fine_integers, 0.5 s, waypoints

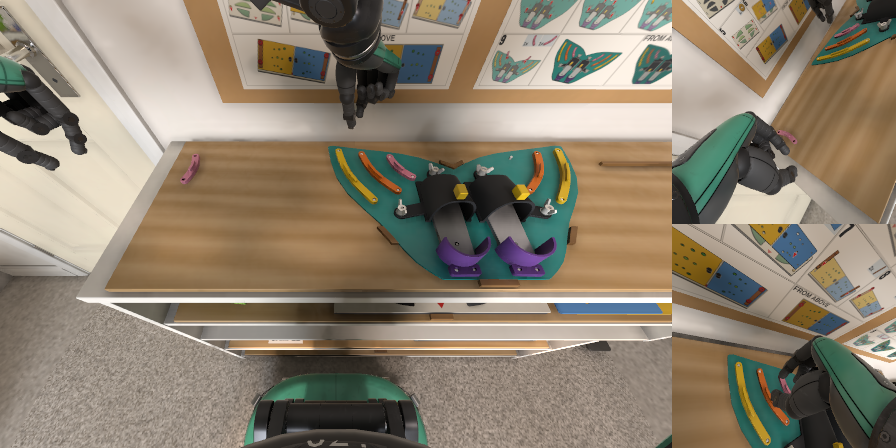R 565 -34 148, 1 -1 -100, 89 -46 1, 8, tips 15 30 124, 15 64 125, 7 43 74, -10 41 66, -21 39 59. L 423 344 186, 0 1 -100, -85 52 1, 8, tips 15 -30 124, 16 -63 126, 7 -44 74, -10 -40 66, -21 -39 60. Base. Head 0 43. Camera 172 0 387, 57 0 -82, 0 -100 0
56453,-3408,14819,26765,16302,46,811,1523,3042,12410,1511,6365,12530,655,4340,7364,-967,4058,6589,-2096,3883,5930,42256,34437,18583,-15377,27391,106,770,1519,-3034,12436,1575,-6258,12566,662,-4351,7428,-982,-3978,6615,-2106,-3928,5974,0,0,0,-3,7479

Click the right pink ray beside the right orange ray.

56406,-2631,13970,26613,16691,115,819,1517,3060,12407,1499,6340,12527,649,4348,7383,-976,4083,6518,-2143,3913,5962,42260,34432,18571,-15379,27392,105,736,1539,-3028,12458,1569,-6261,12567,657,-4380,7353,-985,-3979,6628,-2155,-3916,5915,-1,125,1,-4,7459
